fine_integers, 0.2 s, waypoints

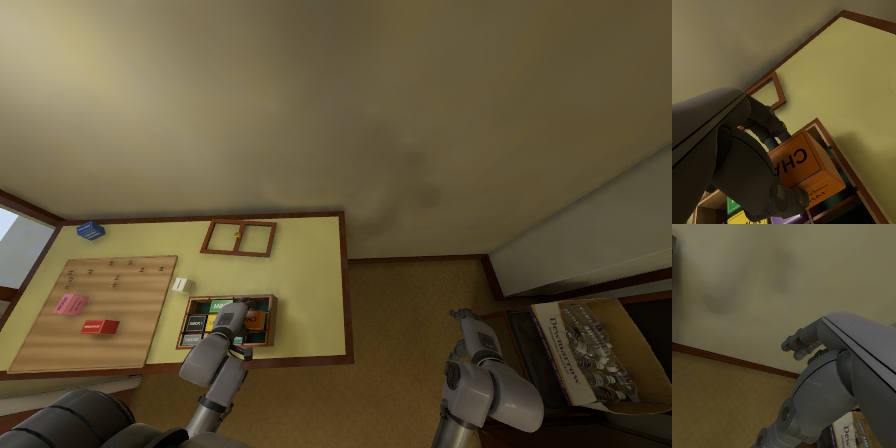R 350 -270 1103, 0 0 -100, 100 0 0, 96, tips 15 -12 123, 26 105 124, 5 106 125, -16 106 122, -40 102 103. L 195 306 1009, 0 0 -100, -93 -36 0, 49, tips 15 -15 124, 23 -78 125, 5 -78 125, -12 -43 55, -28 -40 51. Base. Camera 221 22 1783, 44 16 -88, 34 -94 0
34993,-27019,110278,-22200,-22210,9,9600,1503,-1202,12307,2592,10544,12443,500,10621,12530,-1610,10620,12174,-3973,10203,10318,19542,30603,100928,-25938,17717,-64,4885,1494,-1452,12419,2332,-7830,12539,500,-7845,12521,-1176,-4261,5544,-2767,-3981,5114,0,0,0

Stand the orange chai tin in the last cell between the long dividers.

34969,-27005,110356,-22217,-22210,7,9600,1500,-1194,12310,2591,10539,12445,500,10616,12531,-1610,10615,12175,-3972,10200,10320,19702,30466,100133,-25939,17715,-68,3525,1779,-3252,12119,2237,-6870,12426,500,-6886,12317,-1154,-4182,5598,-2725,-3911,5206,10,-34,-3
